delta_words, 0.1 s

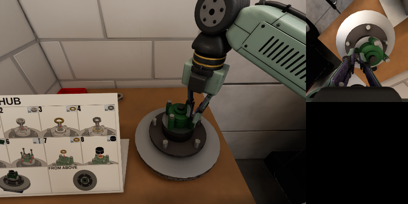R 115 281 286, 0 100 0, -80 0 60, 11. Base. Camera 489, 0 64 76, 100 0 0

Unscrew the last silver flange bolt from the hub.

R right 1 ccw 29 close 5 B500500500
